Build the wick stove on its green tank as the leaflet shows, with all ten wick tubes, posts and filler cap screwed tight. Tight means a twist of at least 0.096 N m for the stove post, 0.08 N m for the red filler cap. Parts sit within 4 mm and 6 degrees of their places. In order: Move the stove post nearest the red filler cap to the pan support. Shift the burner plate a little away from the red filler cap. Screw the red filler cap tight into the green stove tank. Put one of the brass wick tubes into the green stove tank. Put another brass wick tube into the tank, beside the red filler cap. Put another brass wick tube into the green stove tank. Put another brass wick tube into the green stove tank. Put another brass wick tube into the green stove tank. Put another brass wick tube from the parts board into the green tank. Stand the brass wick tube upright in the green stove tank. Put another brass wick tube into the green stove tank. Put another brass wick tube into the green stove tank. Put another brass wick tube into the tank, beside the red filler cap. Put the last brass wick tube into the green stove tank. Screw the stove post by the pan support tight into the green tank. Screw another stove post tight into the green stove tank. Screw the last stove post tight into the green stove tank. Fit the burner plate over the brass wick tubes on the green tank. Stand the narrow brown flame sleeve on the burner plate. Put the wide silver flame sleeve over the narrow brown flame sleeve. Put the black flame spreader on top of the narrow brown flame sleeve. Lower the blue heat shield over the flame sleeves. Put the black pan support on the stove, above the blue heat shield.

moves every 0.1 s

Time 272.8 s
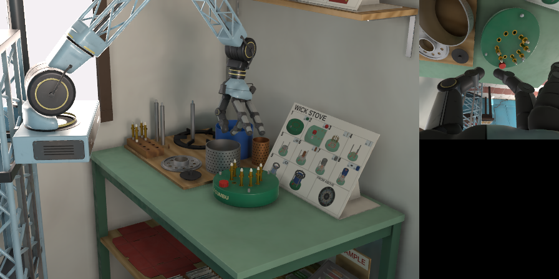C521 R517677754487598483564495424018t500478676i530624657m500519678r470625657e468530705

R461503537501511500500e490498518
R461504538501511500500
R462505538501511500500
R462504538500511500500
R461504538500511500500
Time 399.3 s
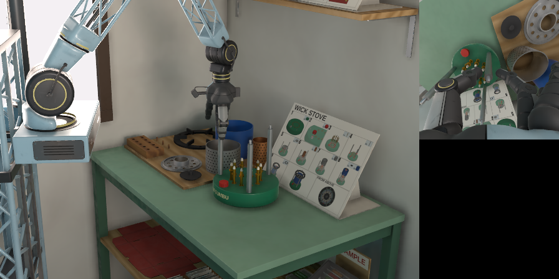C521 R511678748500600500478501598029t500473676i530624657m500525678r470625657e459520694

R500500500500449501500
R500500499500450501500
R500500500501450500500
R500500500501451500500
R500500500500452500500
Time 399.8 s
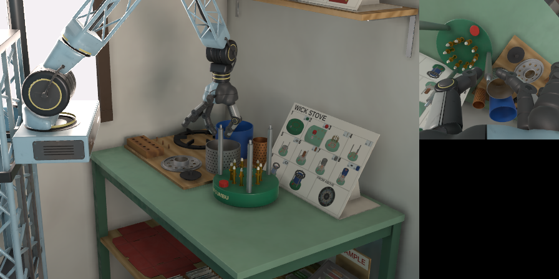C521 R511678748500600500407500538029t500473676i530624657m500525678r470625657e466524683

R500501500500452500500
R500500500500452500500t500502500m500498500
R500500499500452500500t500505500m500495500
R500500500500454500500
R500501500500470500500t500505500m500495500
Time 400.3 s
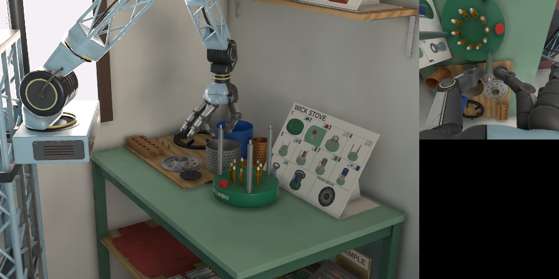C521 R511678748500600500413500450021t500476676i530624657m500521678r470625657e474530672

R500500500500489500500t500502500m500499500
Rt500503499i500499501m500495498r500499501
Rt500506498i500495505m500490497r500493506
Rt500509497i500493506m500485495
Ri500493506r500492506
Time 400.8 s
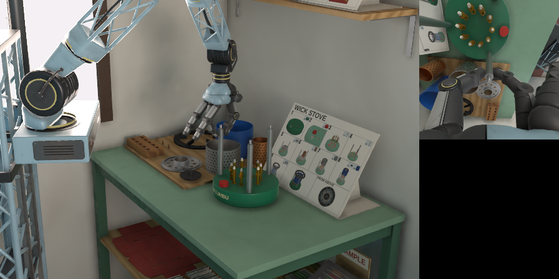C521 R511678748500600500419500442013t500480675i530621660m500517677r470620661e475531670

R500500499t500508497i500492506r500492506
R500500499500502500500i500492506m500487495r500492506
R500500499500519500500i500492506r500492505
R500500499500538500500i500492505r500492505
R500500499500547500500t500508497i500492505r500492505
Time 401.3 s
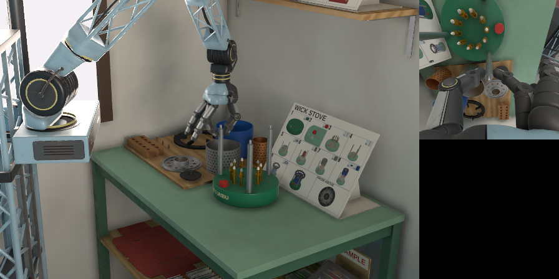C521 R511678748500600500406500467013t500481675i530609669m500516677r470608670e472528674

R500499499500549500500r500492505
R500499499500549500500i500494503r500492504
R500500499500549500500
R500499499500549500500i500496502r500496502
R499499499500550500500i500496502r500496501
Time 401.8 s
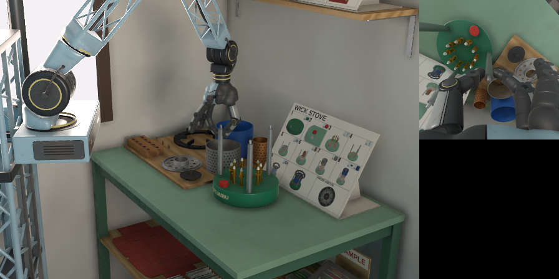C521 R512678748500600500412500548013t500481675i530600674m500517677r470598675e465523685

R499500499500551500500
R499499499499551500500
R499499499499551501500i500497501
R499500499500551501500
R498499499500551500500
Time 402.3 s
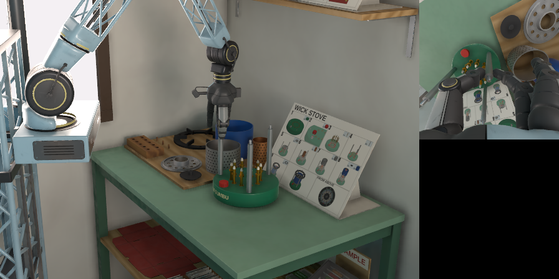C521 R512678747500600500499500600013t500481675i530595676m500517677r470594676e458520696

R498499500500551500500
R498500500500551500500
R498499500500551500500
R498499501499551500500
R499500501499551500500
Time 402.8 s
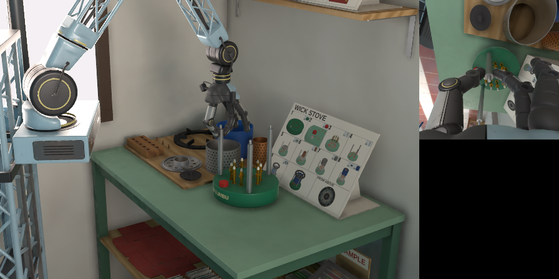C521 R512678747500600500582500557013t500481675i530595676m500517677r470594676e452518706

R499499501500551500500
R499499501500551500500
R499499501500551500500
R499499501500551500500
R499499501500551500500
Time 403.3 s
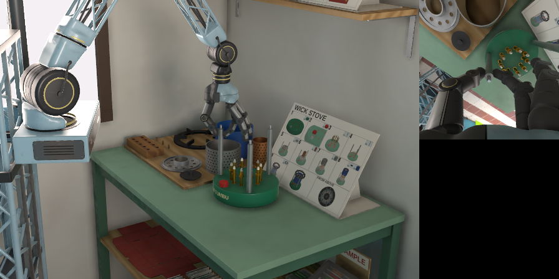C521 R511678747500600500594500465013t500481675i530595676m500517677r470594676e445518716

R500499501500551500500
R500499501500551500500
R500499501500551500500
R500500501500551500500
R500500501500551500500t500505498m500492497e486506525
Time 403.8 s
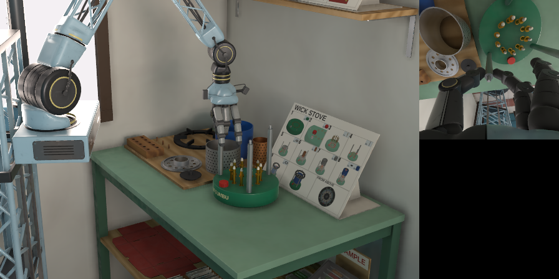C521 R511678747500600500524500403013t500481675i530595676m500517677r470594676e439520727

R500499501500551500500t500501500m500499500
R500499501499544500500t500499500m500501500
R500500500499525500500
R500500499500501500500t500499500m500500499
R500500499500475500500t500498500m500500499
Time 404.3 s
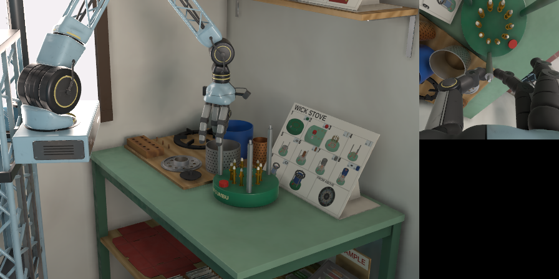C521 R511678747500600500467500406016t500479675i530595676m500519678r470594676e435522735

R500500500500456500500t500495500i500504498m500504500r500504498
R500500500500449500500t500493500i500515492m500506500r500516492
R500500500500448500500t500495500i500517491r500518490
R500499499500449500500i500516490m500503500r500521487
R500499500501449500500i500515489r500516489
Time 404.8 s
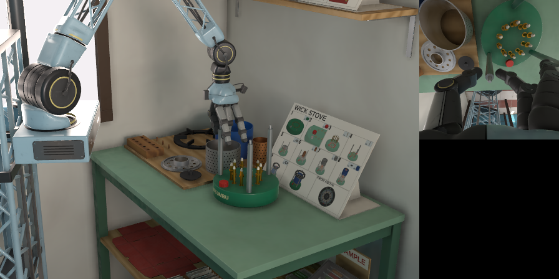C521 R511678747500600499554499416028t500473676i530612667m500524677r470613666e441519725

R500499500501449500500i500512491r500511492
R500500499500449500500i500508493
R500500499500450500500r500502498
R500500500500450500500i500502498
R500499500500449501500r500501499
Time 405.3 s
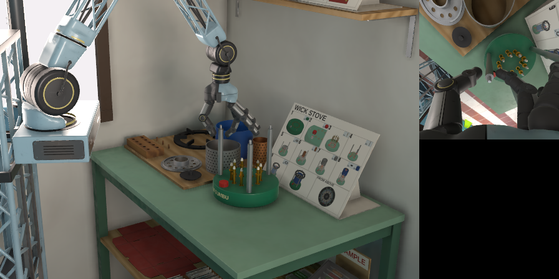C521 R511678747500600500599500487029t500473676i530623658m500525677r470623658e447518714

R500499500500449501500
R500500499500450500500
R500500499501450500500
R500500500501450500500
R500500500500449500500
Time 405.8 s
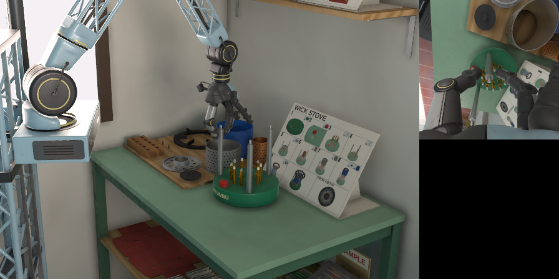C521 R511678747500600500559500580029t500473676i530625657m500525677r470624657e453518703

R500500500500449500500
R500500500500450500500
R500500499500450500500
R500500499500449500500
R500500500500449500500
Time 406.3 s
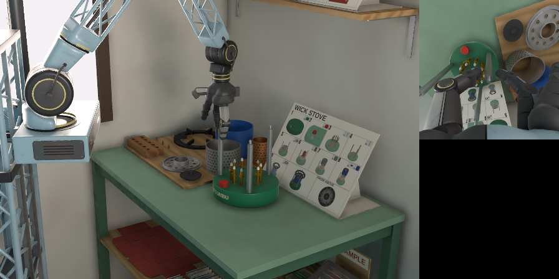C521 R511678747500600500467500594029t500473676i530625657m500525677r470624657e460520692

R500500500500450500500
R500500500500450500500
R500500499500451501500
R500500499500451500500
R500500500500451500500
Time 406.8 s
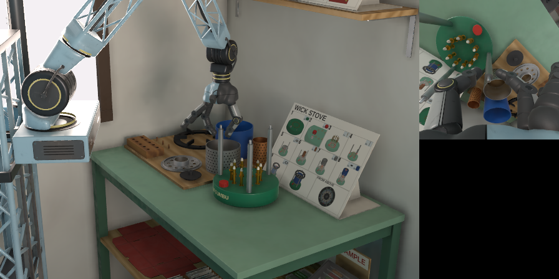C521 R511678747500600500404500528029t500473676i530625657m500525677r470624657e467524681

R500500500500452500500
R501500500500452500500t500503500m500497500
R500501500500452500500t500504500
R500500500500463500500t500504500m500496500
R500500500500483500500t500504501m500497501
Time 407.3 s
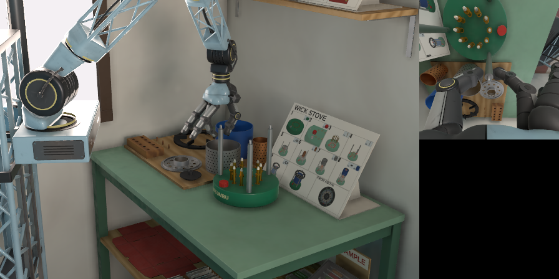C521 R512678747500600500417500445023t500476675i530625657m500522677r470624657e474530670

Rt500504501m500497501
R500500500500500500500t500505500m500496500
Rt500503499i500499501m500496499
Rt500506498i500495504m500491497r500495504
R499500500500512500500t500509497i500493506m500486495r500493506
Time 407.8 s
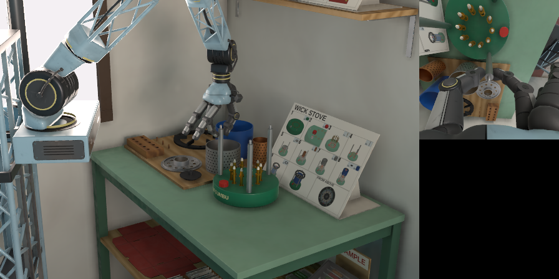C521 R512678747500600500419500442015t500480676i530623658m500518678r470623658e475531670

R499500500500531500500t500510496i500492506m500486494r500492506
R500499500500544500500i500492506m500486495r500492506
R500499500500548500500i500492506m500487495r500492506
R500499500500549500500i500492505r500492505
R500499500500549500500i500492505r500492505
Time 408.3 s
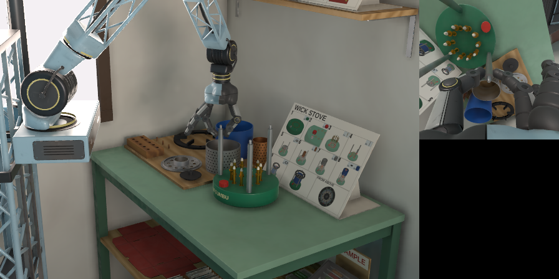C521 R511678747500600500400500505013t500481676i530612667m500517678r470612667e469525679

R500499500500549500500i500492505m500486495r500492505
R499499500500549500500i500492505r500492505
R499499500500550500500i500492504r500492505
R500499500500551500500i500492504r500493504
R500499500500551500500
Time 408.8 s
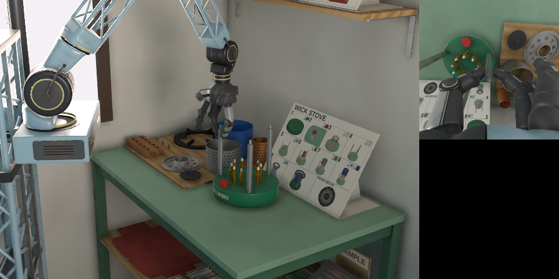C521 R511678747500600500455500589013t500481676i530599674m500517678r470599675e462521690

R500499499500551500500
R499499500500551500500t500509497i500498501m500487495
R499499500499550500500
R499499500499550500500
R500499500500551500500m500488495r500499500
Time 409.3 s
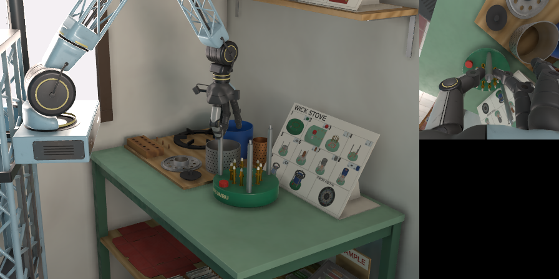C521 R511678747500600500548500588013t500481676i530595676m500517678r470597676e455519701

R499499500500551500500t500508497
R499499500500551500500m500489496r500499500
R500499500500551500500r500499500
R499499500500551500500
R499499500500550500500
